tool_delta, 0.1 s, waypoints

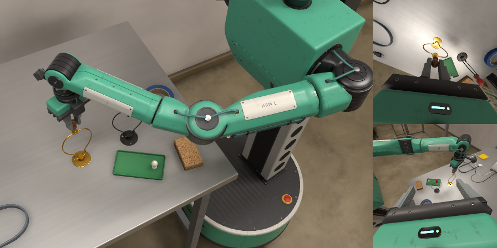R -104 818 1033, 6 49 -87, -98 -12 -13, 110. L -244 1066 726, -1 100 -5, 66 4 75, 18. Camera 1272, 6 82 57, 100 -7 0

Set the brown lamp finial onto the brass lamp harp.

R500500500500500500500 L501500516501496500496
